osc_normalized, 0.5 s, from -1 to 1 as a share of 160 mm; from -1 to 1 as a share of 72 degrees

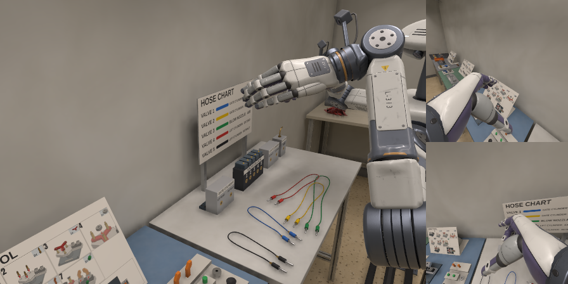R 489 5 518, 18 75 -63, 98 -14 10, 72, tips 15 -12 123, 15 105 124, 6 44 79, -10 39 71, -22 38 64. L 341 434 615, 73 -16 -67, -41 -88 -24, 96, tips 15 12 123, 21 -106 124, 4 -106 125, -13 -107 122, -28 -104 102. Base. Camera 72 1041 773, 52 -77 -37, -83 -56 -1

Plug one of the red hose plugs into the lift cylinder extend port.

[-0.083, 0.113, -0.284, 0.122, 0.223, 0.049, 0.08, 0.002, 0.117, -0.019, 0.001, -0.138, -0.050, 0.000, 0.001, -0.013, 0.000, 0.007, -0.026, -0.001, 0.004, -0.019, 0.000, 0.000, 0.000, 0.000, 0.000, 0.000, -1.00, 0.000, 0.000, 0.000, 0.000, 0.000, 0.000, 0.000, 0.000, 0.000, 0.000, 0.000, 0.000, 0.000, 0.000, 0.000, 0.000, 0.000, 0.000]
